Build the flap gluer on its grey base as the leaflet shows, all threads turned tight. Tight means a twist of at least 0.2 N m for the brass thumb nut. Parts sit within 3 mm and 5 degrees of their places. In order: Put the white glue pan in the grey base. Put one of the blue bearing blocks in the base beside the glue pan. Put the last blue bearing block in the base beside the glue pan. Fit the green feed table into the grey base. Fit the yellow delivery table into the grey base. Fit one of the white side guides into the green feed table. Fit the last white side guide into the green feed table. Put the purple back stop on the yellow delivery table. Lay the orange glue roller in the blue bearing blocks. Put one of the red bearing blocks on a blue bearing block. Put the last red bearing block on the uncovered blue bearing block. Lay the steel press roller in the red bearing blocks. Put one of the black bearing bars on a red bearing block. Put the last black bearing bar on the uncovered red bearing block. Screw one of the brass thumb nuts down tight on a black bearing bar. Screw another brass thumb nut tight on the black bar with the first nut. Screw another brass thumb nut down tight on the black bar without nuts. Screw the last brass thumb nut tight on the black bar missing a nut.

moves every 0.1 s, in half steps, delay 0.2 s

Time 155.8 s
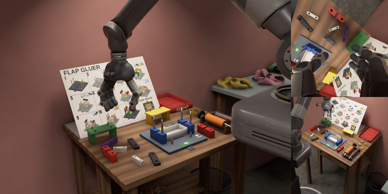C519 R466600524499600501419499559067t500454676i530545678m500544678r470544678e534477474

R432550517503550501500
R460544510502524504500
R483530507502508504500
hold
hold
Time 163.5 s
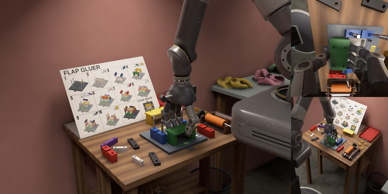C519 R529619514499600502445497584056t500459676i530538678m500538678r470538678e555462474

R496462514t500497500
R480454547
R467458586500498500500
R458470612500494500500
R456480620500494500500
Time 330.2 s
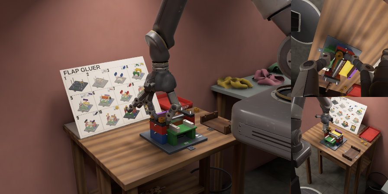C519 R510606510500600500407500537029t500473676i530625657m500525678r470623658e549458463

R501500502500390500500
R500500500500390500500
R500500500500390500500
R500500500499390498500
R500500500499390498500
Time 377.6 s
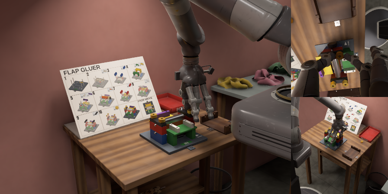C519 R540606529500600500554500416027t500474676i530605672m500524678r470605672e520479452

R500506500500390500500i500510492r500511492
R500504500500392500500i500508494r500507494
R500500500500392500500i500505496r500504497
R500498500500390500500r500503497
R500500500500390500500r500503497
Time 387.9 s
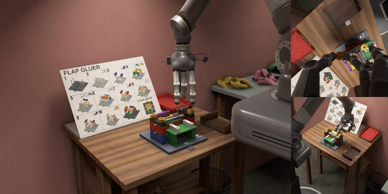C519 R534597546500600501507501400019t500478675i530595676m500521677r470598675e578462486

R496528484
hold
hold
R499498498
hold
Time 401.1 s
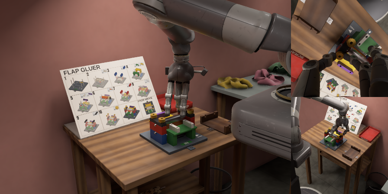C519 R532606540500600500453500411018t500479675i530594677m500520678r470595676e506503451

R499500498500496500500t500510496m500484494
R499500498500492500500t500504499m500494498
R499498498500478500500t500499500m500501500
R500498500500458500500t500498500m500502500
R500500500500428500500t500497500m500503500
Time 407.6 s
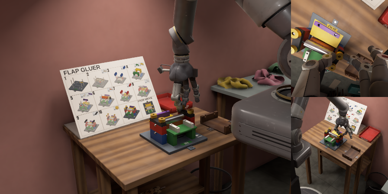C519 R532606540500600500568500573019t500478675i530594676m500520677r470595676e536471467

R501500502499612498500
R501500502500612500500
R500498500502614499500
R501500502500614500500
R501500502500614500500
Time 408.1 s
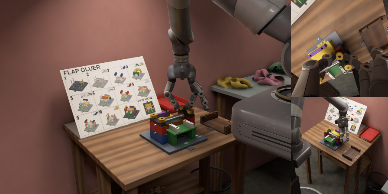C519 R532606540500600500596500472019t500478675i530594676m500520677r470595676e522480460

R501498502500614500500
R500500500500614500500
R501500502499614498500
R501500502499612498500
R500500500500596500500
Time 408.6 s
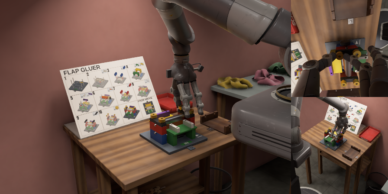C519 R532606540500600500518500402019t500478675i530594676m500520677r470595676e511494454

R500498500500576500500
R500498500500542500500
R500500500500512500500
hold
hold
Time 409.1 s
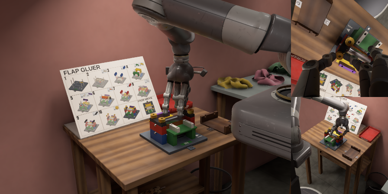C519 R532606540500600500452500413019t500478675i530594676m500520677r470595676e506503452

R500498500500496500500t500507498m500488496
R500498500500492500500t500499500m500499500
R500498500500478500500t500499500m500501500
R500498500500458500500t500498500m500503500
R502500499500426500500t500498500
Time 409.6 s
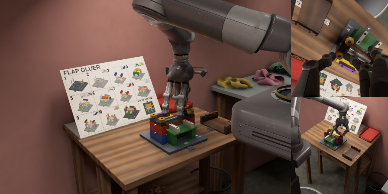C519 R532606541500600500458500409022t500477676i530594676m500522678r470595676e507501452

R504500498499400498500
R502498499500392500500
R500498500500390500500
R502498499500388500500t500499500i500506497r500505498
R502500499500390500500t500498500i500518491m500501500r500515492
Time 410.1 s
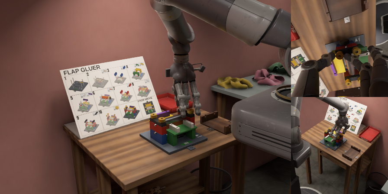C519 R532606540500600500546500411026t500475676i530594676m500524678r470595676e515488456

R500500500500390500500i500520489r500517490
R500498500500390500500i500516490r500516490
R500498500500390500500i500512491r500513491
R500500500500388500500i500509493r500511492e539470522
R500500500500388500500i500506495r500507494
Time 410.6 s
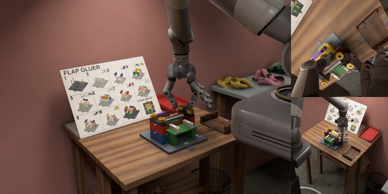C519 R532606540500600500600500510028t500473676i530619662m500525678r470619662e527476463

R499500498500390500500i500503497
R500498500500390500500i500502498r500502498
R500498500500390500500
R500500500498390501500i500504496
R502500499498390501500
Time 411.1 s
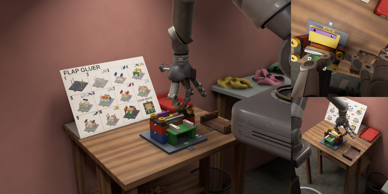C519 R532606540500600501548499588029t500473676i530622660m500525678r470624657e539468469

R503500501500390500500i500504496
R500498500500390500500i500503497
R499500498500390500500
R500500500500390500500
R501500502500390500500
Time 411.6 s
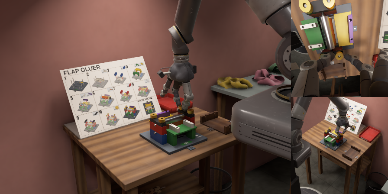C519 R532606540500600500445500584029t500473676i530621660m500525678r470624657e552465475

R500500500500390500500i500503497e532496517
R500500500500392500500
R502500499500390500500
R502500499500390500500i500503497
R500500500500390500500
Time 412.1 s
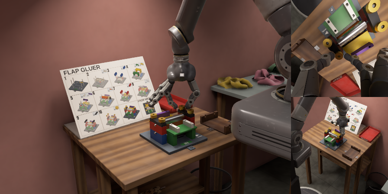C519 R532606540500600500400500491029t500473676i530620661m500525678r470624657e562463481

R498500501500390500500i500503497
R500500500500390500500i500503497
R500500500500390500500i500506494
R500500500499392498500i500507494e527506517
R500500500499406498500
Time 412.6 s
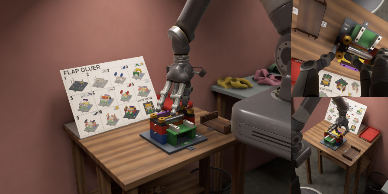C519 R532606540500600500461500408029t500473676i530618663m500525678r470624657e572464486

R500502500498424501500i500505496
R500502500498458501500i500502498
R500500500500488500500i500501499
hold
hold
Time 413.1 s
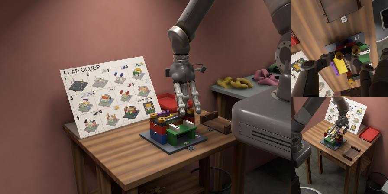C519 R532606540500600500517500401029t500473676i530624658m500525678r470624657e576465489

R503500501500506500500t500504500m500496500
R501500502500512500500t500505500
R500500500500522500500t500505500m500495500
R500500500500532500500t500505500m500501500
R499500498500550500500t500505498i500498501m500492497r500499501
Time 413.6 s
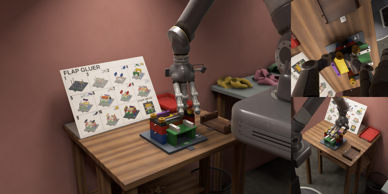C519 R532606540500600500507500400023t500476676i530624657m500523678r470624657e576465488

R500500500500570500500t500510496i500495505m500483493r500493506
R499500498500592500500t500514494i500493506m500476490
R500500500500606500500t500514494i500492506r500492506e461494478
R500500500500612500500t500515494i500492506m500479492r500492506
R499498498502614499500i500492506r500492506
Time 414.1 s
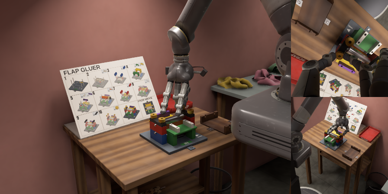C519 R532606540500600500437500422018t500478675i530617663m500520677r470617663e569464485

R499498498500614500500i500492505r500492505
R499500498500614500500i500492505r500492505
R499500498500614500500i500492505r500492505
R499498498500612500500i500492505r500492505
R499498498500612500500
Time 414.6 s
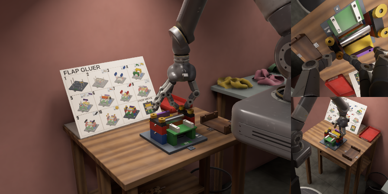C519 R532606540500600500402500522018t500478675i530605671m500520677r470605671e559464479

R497500499499614498500
R497500499499614498500
R497498499500614500500
R497498499500612500500e454512475
R497500499500612500500
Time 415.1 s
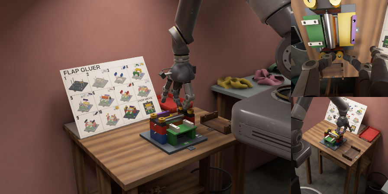C519 R532606540500600500476500597018t500478675i530600675m500520677r470599675e548466474

R497500499500614500500
R498500501500614500500
R498500501500612500500
R498500501500614500500
R498500501499614498500
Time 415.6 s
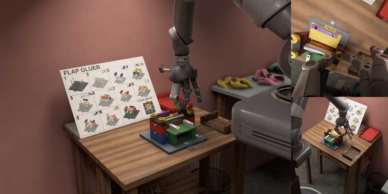C519 R532606540500600500576500566018t500478675i530599675m500520677r470599675e536471467

R498500501499614498500
R499500503500614500500
R501500502500612500500e449542473
R501500502500612500500
R501500502502614499500
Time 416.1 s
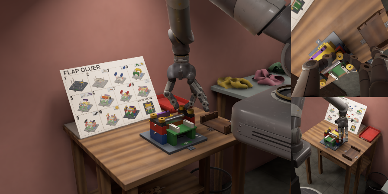C519 R532606540500600500593500462018t500478675i530599675m500520677r470599675e522480460

R501500502500614500500
R501500502500614500500
R501500502500614500500
R502500499500610500500
R500500500500598500500
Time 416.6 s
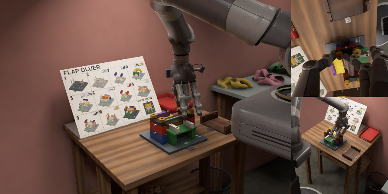C519 R532606540500600500508500400018t500479675i530599675m500520677r470599675e511494454

R500500500500578500500
R502500499500542500500
R502500499500514500500
hold
hold
